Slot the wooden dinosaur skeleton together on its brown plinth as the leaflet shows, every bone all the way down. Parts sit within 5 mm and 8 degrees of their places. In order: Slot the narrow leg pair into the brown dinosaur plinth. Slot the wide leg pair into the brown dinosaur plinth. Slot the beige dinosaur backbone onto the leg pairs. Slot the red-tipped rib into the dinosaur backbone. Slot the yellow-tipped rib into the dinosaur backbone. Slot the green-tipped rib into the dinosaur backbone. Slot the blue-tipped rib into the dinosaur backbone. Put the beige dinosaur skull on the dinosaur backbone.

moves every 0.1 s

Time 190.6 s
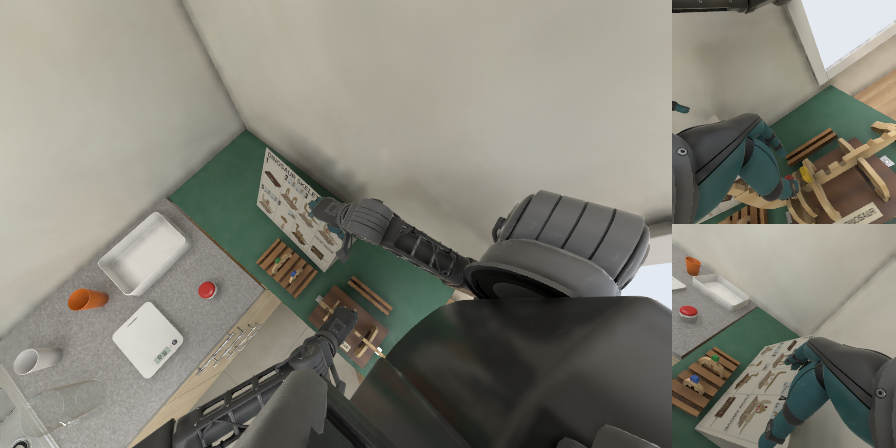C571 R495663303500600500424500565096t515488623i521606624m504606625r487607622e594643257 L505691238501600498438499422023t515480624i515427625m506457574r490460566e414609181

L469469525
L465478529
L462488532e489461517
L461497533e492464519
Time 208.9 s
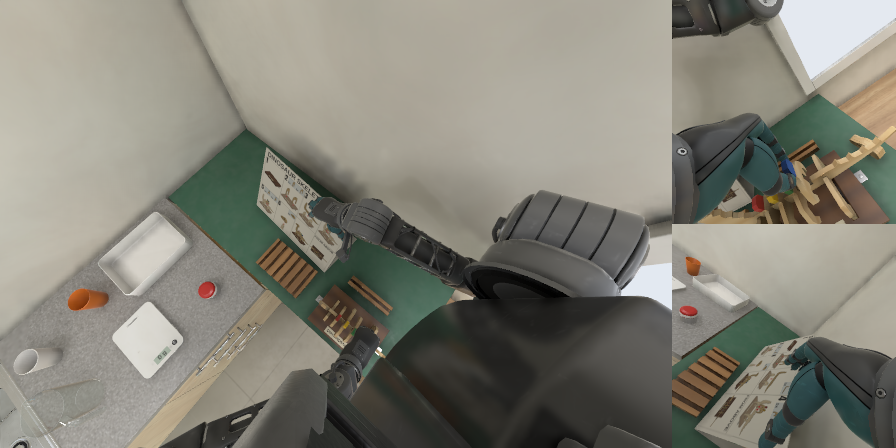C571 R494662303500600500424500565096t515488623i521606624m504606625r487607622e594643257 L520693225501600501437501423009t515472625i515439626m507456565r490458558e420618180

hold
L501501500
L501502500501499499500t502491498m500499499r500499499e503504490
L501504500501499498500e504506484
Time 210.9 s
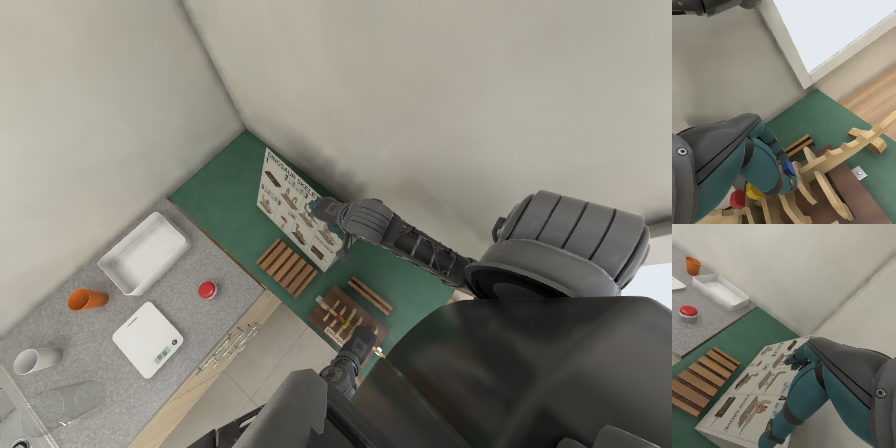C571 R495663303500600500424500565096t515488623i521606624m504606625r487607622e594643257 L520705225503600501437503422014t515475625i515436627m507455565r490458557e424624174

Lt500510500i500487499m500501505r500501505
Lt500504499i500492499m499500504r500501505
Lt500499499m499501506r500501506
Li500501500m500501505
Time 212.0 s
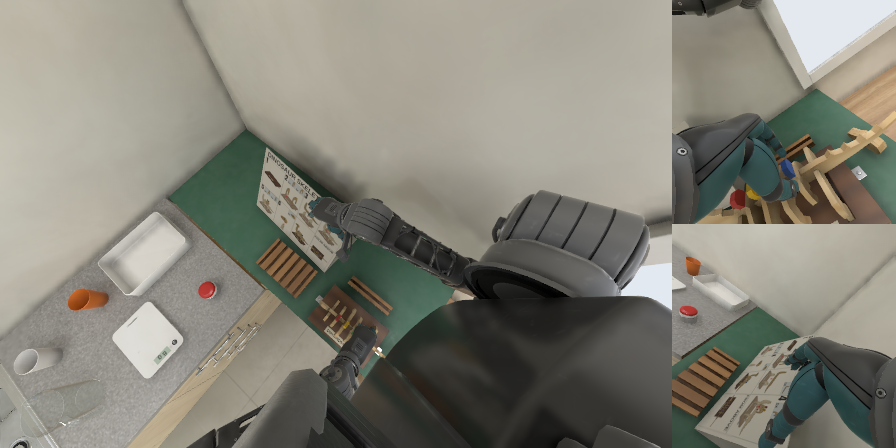C571 R495663303500600500424500565096t515488623i521606624m504606625r487607622e594643257 L520705225503600501437503422024t515480624i515426626m506457574r490460566e424624174

L500484500500501500500
L502476499500507500500e489486516
L506472497499514499500e485479531
L514474494498518499500
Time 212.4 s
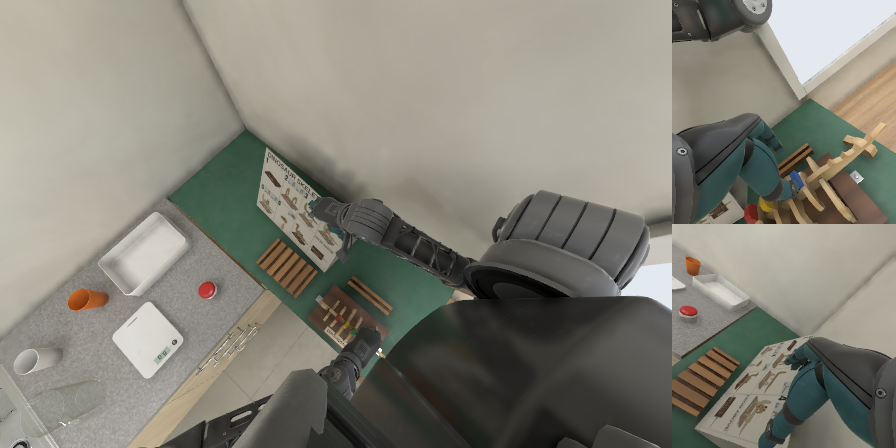C571 R494663303500600500424500565096t515488623i521606624m504606625r487607622e594643257 L522695224503600501430503429024t515480624i515426626m506457574r490460566e420619180

L522480490497519499500
L528490489497520499500
L530500490497520499500
L530509491497519499500e521504538
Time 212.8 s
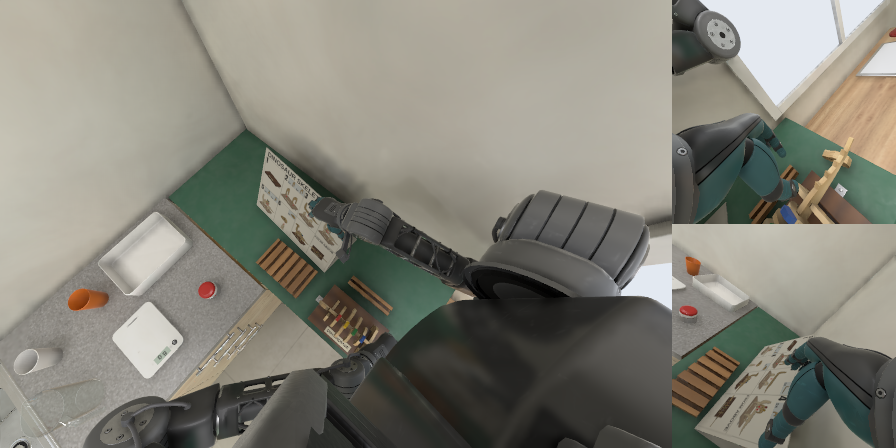C571 R494662303500600500424500565096t515488623i521606624m504606625r487607622e594643257 L534691219504600496411502455024t515480624i515426626m506457574r490460566e423615199

L529515491498519499500e524510527
L527520491498519499500e525512523
L525523492497519499500e527512523
L522525493497519500500e528510523
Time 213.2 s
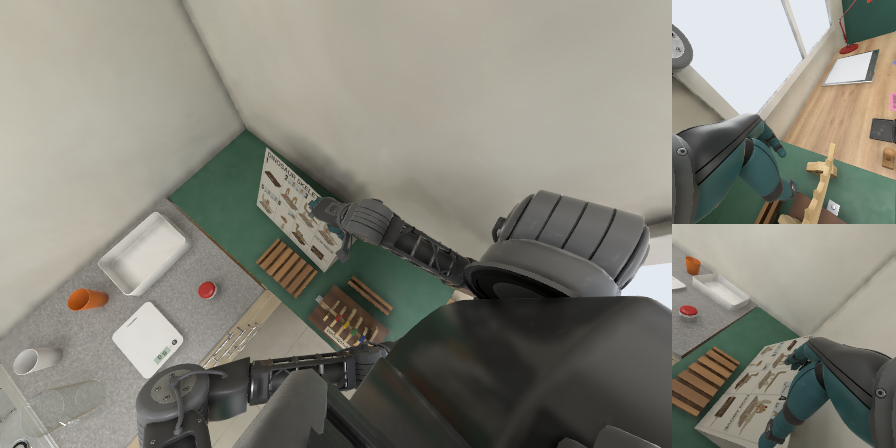C571 R494663303500600500424500565096t515488623i521606624m504606625r487607622e594643257 L546700215503600491402502482024t515480624i515426626m506457574r490460566e434620210

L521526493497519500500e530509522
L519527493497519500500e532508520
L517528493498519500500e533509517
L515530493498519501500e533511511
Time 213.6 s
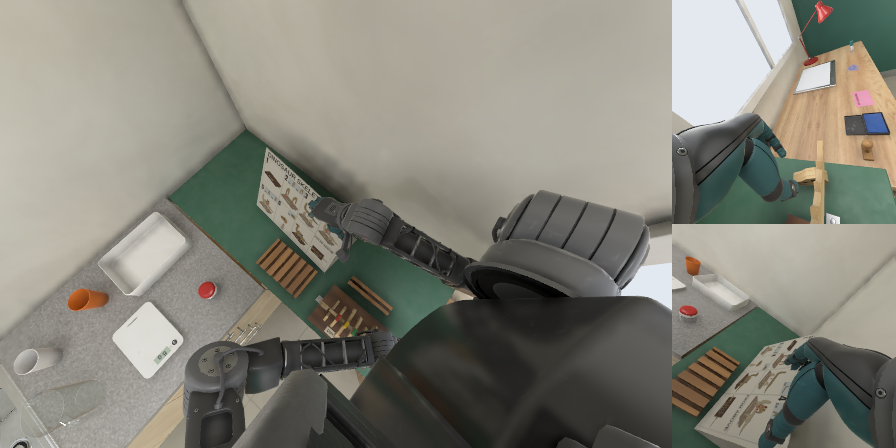C571 R494663303500600500424500565096t515488623i521606624m504606625r487607622e594643257 L552711213500599487400501507024t515480624i515426626m506457574r490460566e448624219

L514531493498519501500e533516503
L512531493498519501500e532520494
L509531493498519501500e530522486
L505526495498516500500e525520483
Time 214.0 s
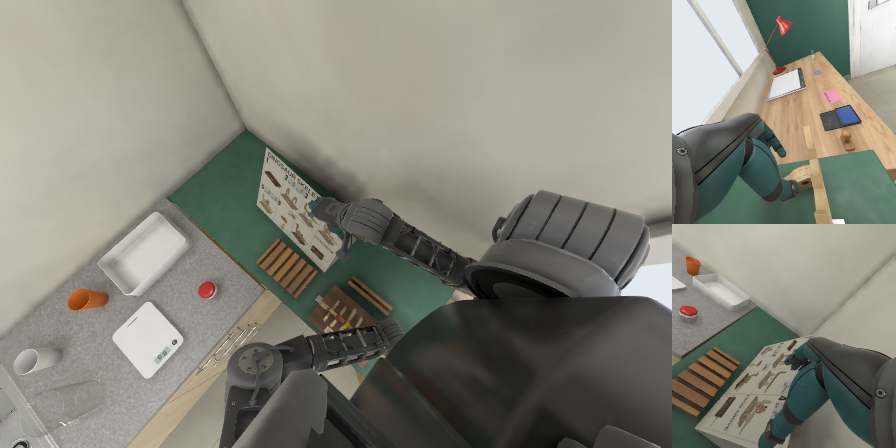C571 R494662303500600500424500565096t515488623i521606624m504606625r487607622e594643257 L557724209494599485406500534024t515480624i515426626m506457574r490460566e462632217

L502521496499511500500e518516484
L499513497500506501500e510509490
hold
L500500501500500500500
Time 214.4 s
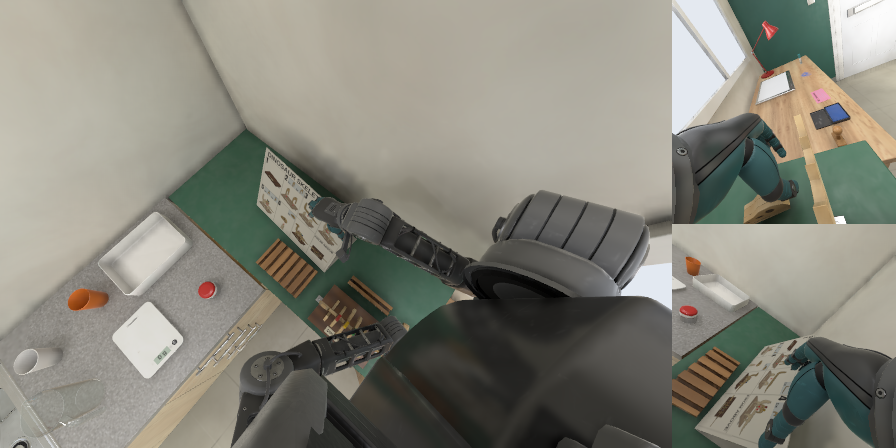C571 R495663303500600500424500565096t515488623i521606624m504606625r487607622e594643257 L558730208492598484410500544024t515480624i515426626m506457574r490460566e467636212

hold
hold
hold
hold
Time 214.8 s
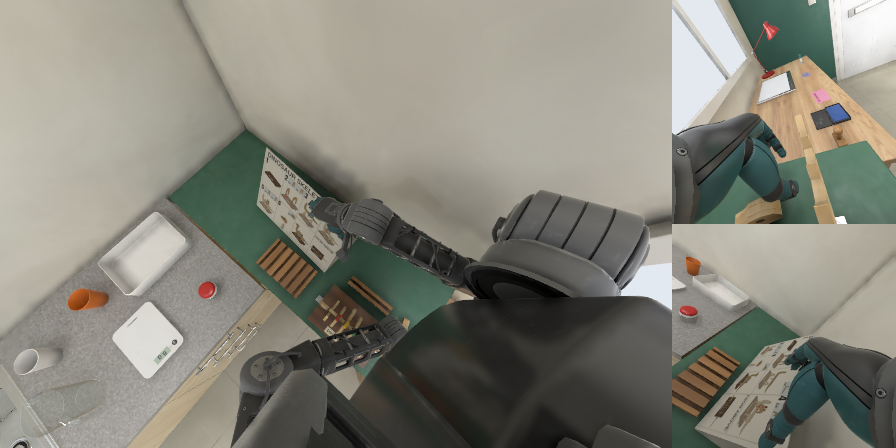C571 R495663303500600500424500565096t515488623i521606624m504606625r487607622e594643257 L558730208493598484410500544024t515480624i515426626m506457574r490460566e467636212

L499497504502501499500
L499493510503501499500e495500498
L500492521505502498500e496503493
L504493528507502496500e500506489
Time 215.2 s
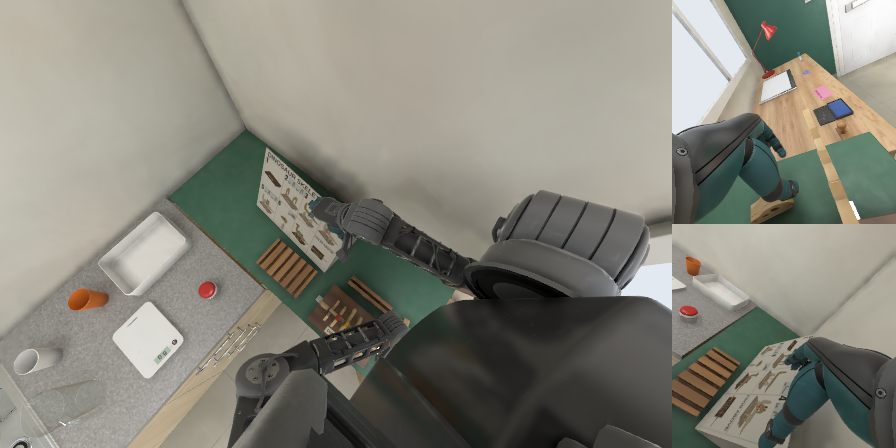C571 R495663303500600500424500565096t515488623i521606624m504606625r487607622e594643257 L558727215495599490411500546024t515480624i515426626m506457574r490460566e465637211

L505497532508502496500e505508488
L505501530507502496500e510509488
L503506521505502497500e510508489
L501509511503501499500e509506492
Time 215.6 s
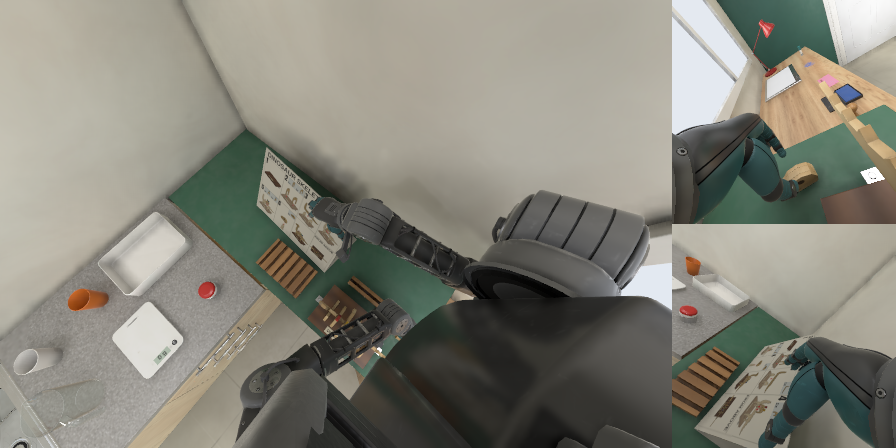C571 R495663303500600500424500565096t515488623i521606624m504606625r487607622e594643257 L560728226500600499413501549024t515480624i515426626m506457574r490460566e469640206

L500506504502501500500e505503495
L501502501e501501498
Le499500500
hold
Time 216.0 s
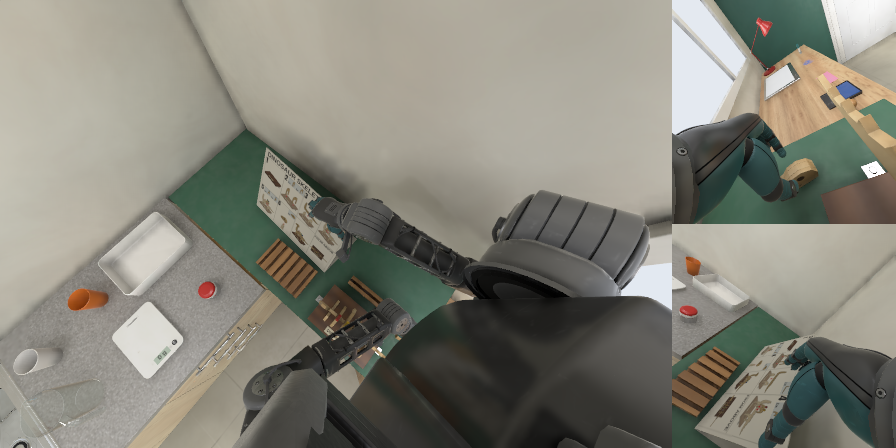C571 R495662303500600500424500565096t515488623i521606624m504606625r487607622e594643257 L560729226500600500413500549024t515480624i515426626m506457574r490460566e470641205

hold
L501505500500499500500
L501510500e508504492
L501513500e511506490
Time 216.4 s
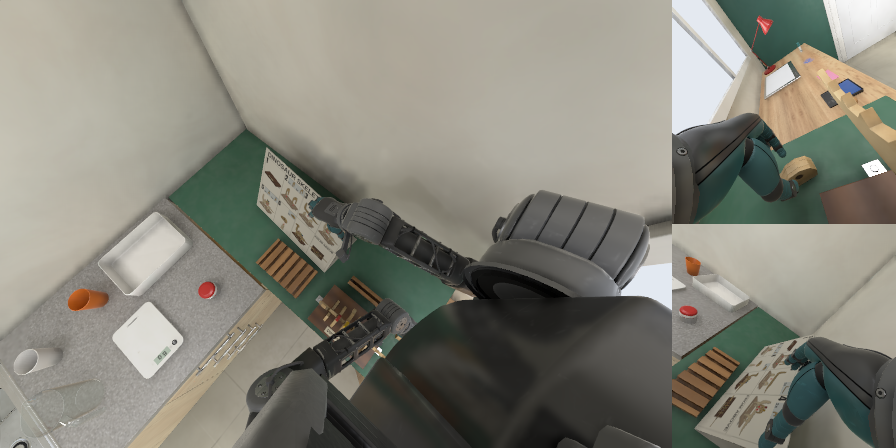C571 R494662303500600500424500565096t515488623i521606624m504606625r487607622e594643257 L560732227500600500412500548024t515480624i515426626m506457574r490460566e471642204

L501514499e511505491
L501512500e510504492
L500510500e508503493
L500506499
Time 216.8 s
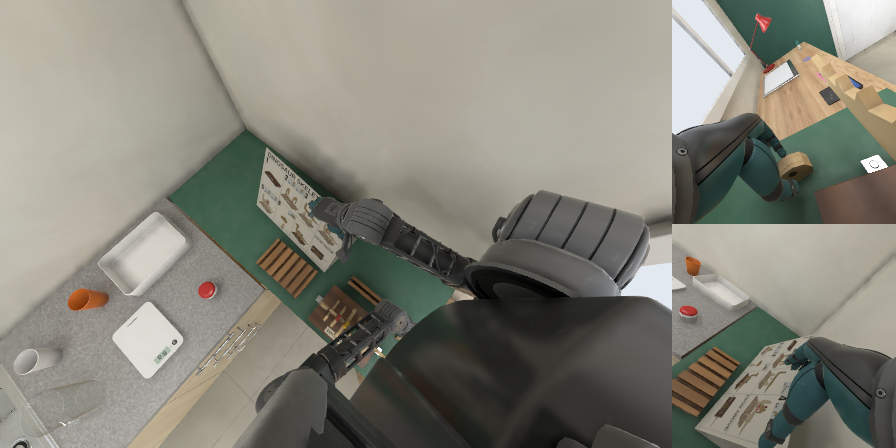C571 R495663303500600500424500565096t515488623i521606624m504606625r487607622e594643257 L560737226500600500412500548024t515480624i515426626m506457574r490460566e476644200

L500502500
hold
L500500500
Lt500496501i500506500
hold
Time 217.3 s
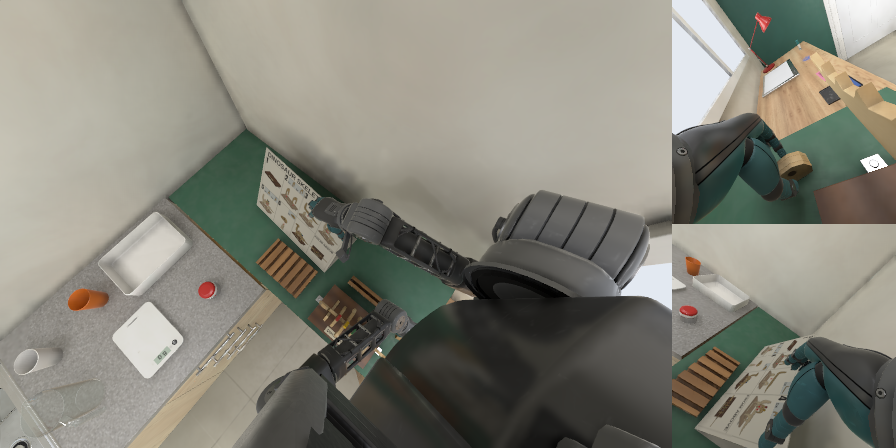C571 R495663303500600500424500565096t515488623i521606624m504606625r487607622e594643257 L560737226500600500412500548021t515478625i515429626m506457574r490460566e476644200

Lt500495500i500506500
Lt500494500i500506500
Lt499494500i500506500
Lt500495500i501507500
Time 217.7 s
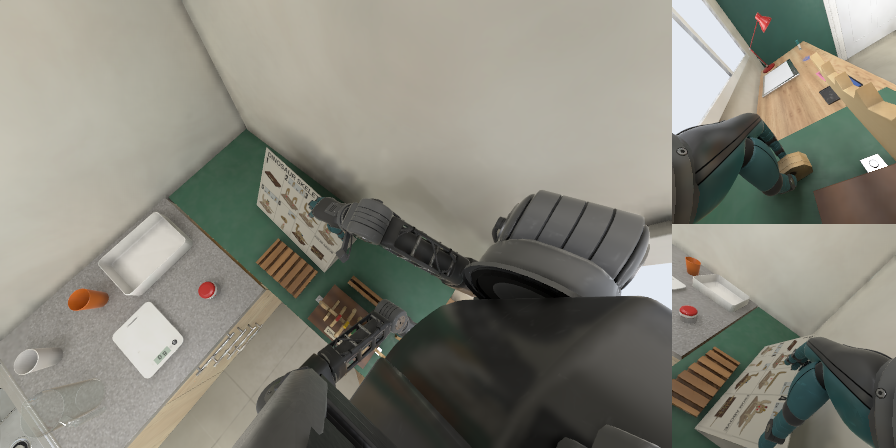C571 R495663303500600500424500565096t515488623i521606624m504606625r487607622e594643257 L560737226500600500412500548011t515472625i515436626m506457574r490460566e476644200

Lt500495500i501507500
Lt500497499i500504499
Lt501493498i501507498m500500498r500500499
Lt501491497i501508497m500500497r500500497
Lt501490497i502509497
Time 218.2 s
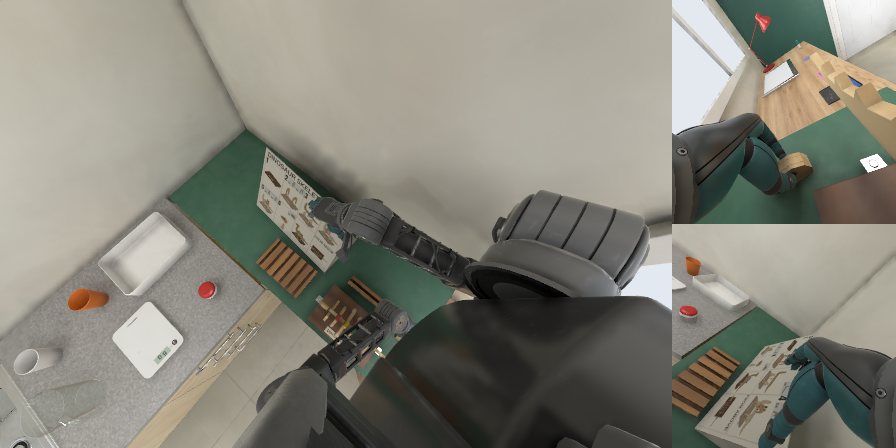C571 R495663303500600500424500565096t515488623i521606624m504606625r487607622e594643257 L560737226500600500412500548009t515471625i516438626m506456573r490460565e476644200

Lm500500497r500500497
Lt500491498m500500497r500500497
Lm500500497
Lt501491498m500500497r500500497
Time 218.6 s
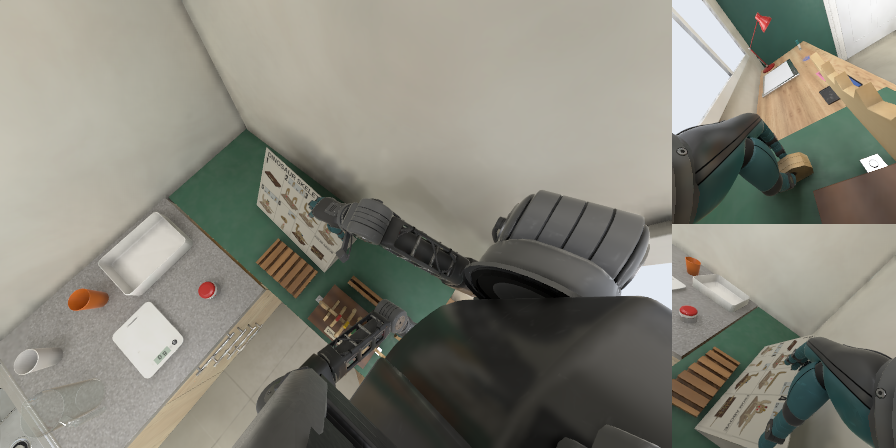C571 R495663303500600500424500565096t515488623i521606624m504606625r487607622e594643257 L560737226500600500412500548009t515471624i516438626m506456569r490460561e476644200

L500499500
L500493500500498500500i500509498m500500497r500499498e497502493
L499485500500496500500e492504485
L495474500500492500500e485506476
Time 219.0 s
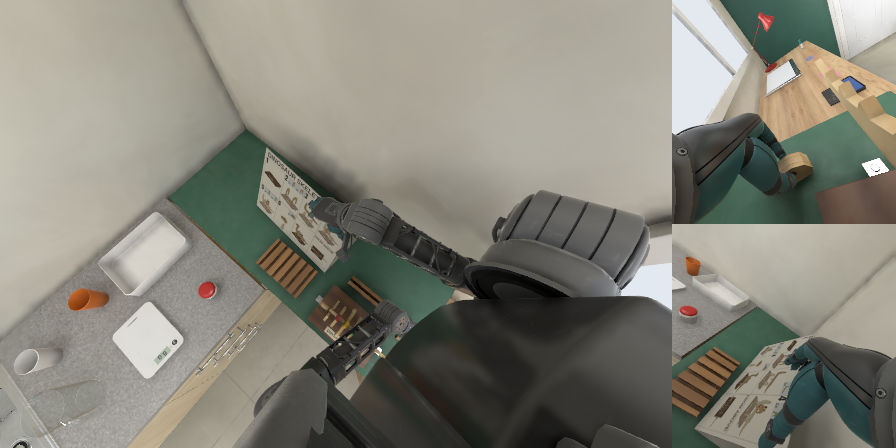C571 R495663303500600500424500565096t515488623i521606624m504606625r487607622e594643257 L560734226500600500411500546009t515471624i515438626m507456566r490459558e475645197

L490466502500488500500m500499499r500499499e476505473
L483459503500484500500
L478455505500482500500
L474455506500482500500
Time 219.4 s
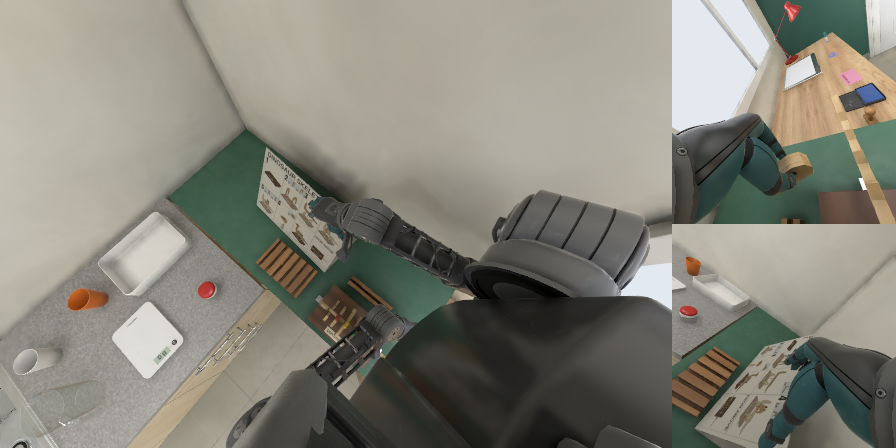C571 R494662303500600500424500565096t515488623i521606624m504606625r487607622e594643257 L554717227500600500403500525009t515471624i515438626m507455565r490458558e462645186

L472456506500482500500
L471457507500481500500
L470458508500481500500
L470458508500482500500
